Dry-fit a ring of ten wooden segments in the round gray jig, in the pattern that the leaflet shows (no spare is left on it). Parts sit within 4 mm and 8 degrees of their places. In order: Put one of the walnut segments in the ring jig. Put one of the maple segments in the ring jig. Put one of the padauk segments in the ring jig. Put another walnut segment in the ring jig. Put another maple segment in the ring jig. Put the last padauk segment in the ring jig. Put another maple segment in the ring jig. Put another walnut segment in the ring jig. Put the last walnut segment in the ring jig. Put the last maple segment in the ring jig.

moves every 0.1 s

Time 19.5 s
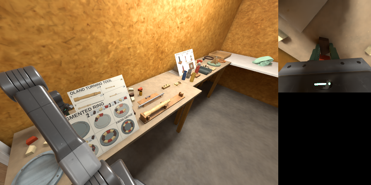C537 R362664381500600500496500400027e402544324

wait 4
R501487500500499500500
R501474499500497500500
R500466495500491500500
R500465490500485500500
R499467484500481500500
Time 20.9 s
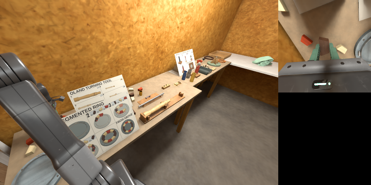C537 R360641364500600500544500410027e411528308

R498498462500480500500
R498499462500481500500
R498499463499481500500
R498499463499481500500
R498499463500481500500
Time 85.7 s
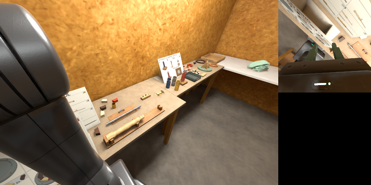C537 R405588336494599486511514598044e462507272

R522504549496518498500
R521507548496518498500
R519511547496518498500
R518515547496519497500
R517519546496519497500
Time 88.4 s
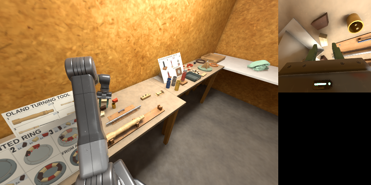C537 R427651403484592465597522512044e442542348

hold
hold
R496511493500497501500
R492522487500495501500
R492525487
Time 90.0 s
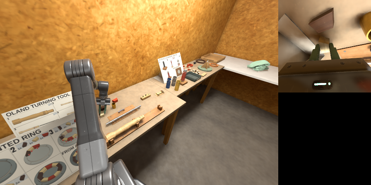C537 R424663397485592464596522516028e438546350

hold
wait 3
R500487499
R501473499
R503458501
R505449502
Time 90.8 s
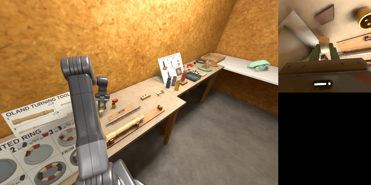C537 R425650398485592464596522516028e440541346

R506445501501499500500
R505444499502497501500
R504444496503492502500
R503445493504488502500
R503446492505487502500
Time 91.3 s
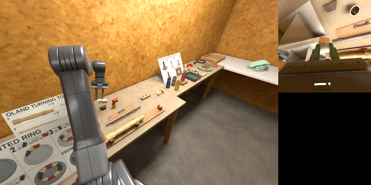C537 R427620397487594468593523530028e444528332

R503446491505487502500
R504446489504487502500
R505446487504486502500
R506447484505486501500
R506450479504486501500
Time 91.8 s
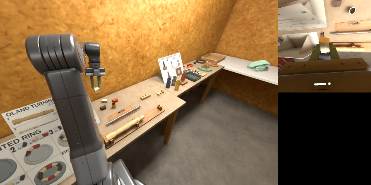C537 R430595391491596473583523552028e448518317

R507459469504486501500
R508471460504487501500
R507484451504487501500
R504494447504486501500
R499499445504486501500
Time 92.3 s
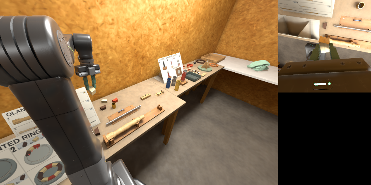C537 R432581367495598480564518575028e454509292

R495500445503486500500
R491500446503486500500
R487500448503486500500
R483499448503486500500
R480499449503487500500
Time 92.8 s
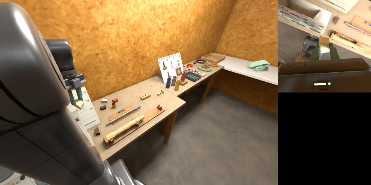C537 R425582338501599486542512590028e465507268

R477500451502487500500
R475500452502486500500
R472500454502486500500
R470500454502486500500
R468500456502486500500
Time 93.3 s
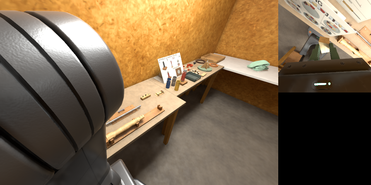C537 R410582313505600492518507598028e479508262

R466500457502486499500
R464499458501486499500
R463499459501487499500
R462500460501487499500
R461500460501486499500
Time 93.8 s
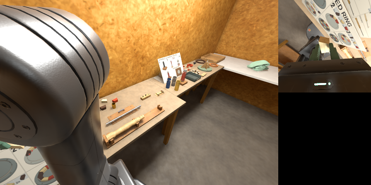C537 R393582294509600498495503600028e476507270

R460500461501486498500
R459500463501486498500
R458500464501486498500
R457499464501486498500
R457500465501487497500
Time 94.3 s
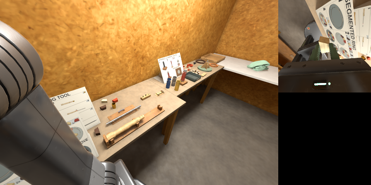C537 R369581272513599504466500594028e455507270

R457500466501487497500
R456500467500486497500
R456500468500486497500
R456501470501486497500
R456503471501487497500
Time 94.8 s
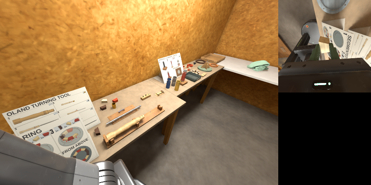C537 R345582255518598510443502582028e429513261

R461515475500487497500
R467529480500486497500
R474541486500486496500
R480547490500487496500
R485551493500487496500
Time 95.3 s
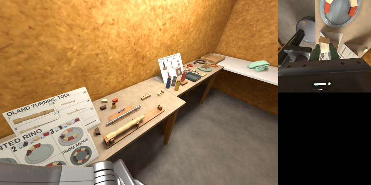C537 R330601247523596516425507566028e408524252

R489552495500486496500
R491553497500486496500
R493553498500487496500
R495553498500487495500
R496553499500487495500
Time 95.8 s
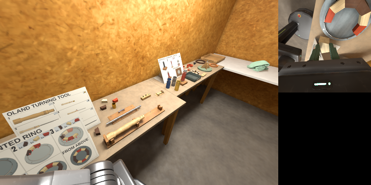C537 R325627245527594521413514547028e394536246

R497549500500488496500
R499543500499489496500
R501532500499491497500
R501522501500494498500
R501510501
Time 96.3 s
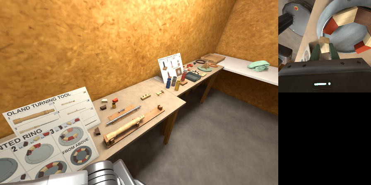C537 R325649245529592526407521530028e386546242

hold
R501499500
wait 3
R501499501
R502499502
hold
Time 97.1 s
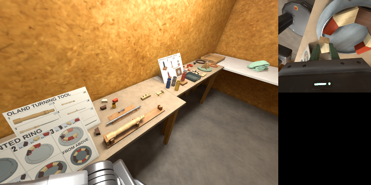C537 R325649245529592526407521530028e386546242

R501499501
hold
hold
R499505501500499504500
R498511502501498507500
R499516501501499506500
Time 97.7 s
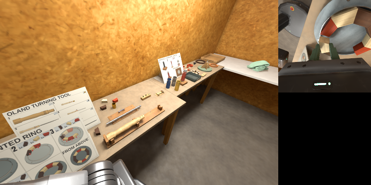C537 R324652246523593527405515529028e386545242

R500518500
R501515500500502500500
R502508499500503500500
R502503499500503500500
R502502499
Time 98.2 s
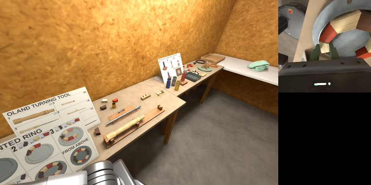C537 R324658245523594527406514532028e384548241

hold
R501501500
hold
hold
R501500500500500500516
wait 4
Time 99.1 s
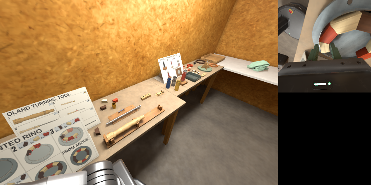C537 R324659245523594527406514532044e384548240

hold
hold
hold
R501486501
R501472501500501501500
R503458501499502502500
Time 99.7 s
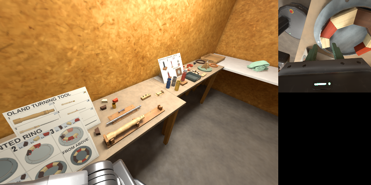C537 R324653245523594527406513533044e386545241

R506449502499503503500
R510445505499504504500
R515447508499504504500
R520449512499504503500
R523451514499504503500
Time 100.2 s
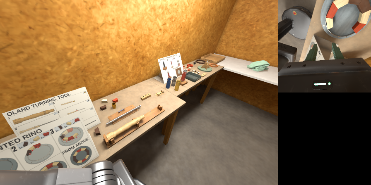C537 R332623249518596523408507539044e402529248

R526454517499503503500
R529457520499503503500
R532460523499504503500
R533462525499504503500
R535466527499504503500
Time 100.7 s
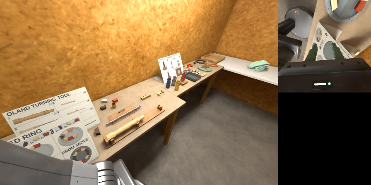C537 R346603259513597520411503545044e425515258

R536469529499504503500
R537472531499504503500
R538475533498504503500
R538478535498504503500
R538480536499504503500
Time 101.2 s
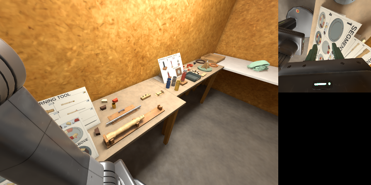C537 R368587277507598516415498552044e450507268

R538484537499503502500
R539487538499503502500
R538490540499504503500
R537492541499504503500
R536495542499504503500
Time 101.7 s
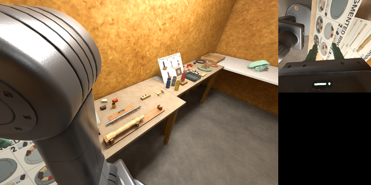C537 R388582297503599513418495558044e473507271

R536497542499504503500
R535499543499504502500
R533500544499504502500
R531500546499504503500
R531500547499504503500
